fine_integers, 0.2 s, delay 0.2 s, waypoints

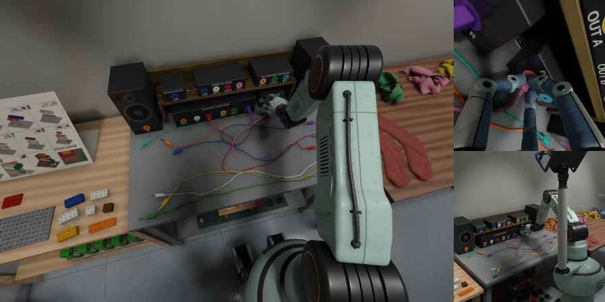R 664 -187 50, 86 -3 -50, 22 -88 43, 7, tips 0 -14 146, 5 2 146, -13 9 146. Base. Head -15 58. Camera 40 192 714, 51 -14 -85, -26 -97 0
66357,-18691,4958,24332,6022,13886,716,0,-1442,14577,456,241,14576,-1251,856,14568,0,0,0,-2621,10126

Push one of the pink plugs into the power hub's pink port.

66225,-18648,4959,24315,6022,13911,1382,0,-1785,14573,804,439,14513,-1609,955,14514,-65,43,-4,-2598,10110
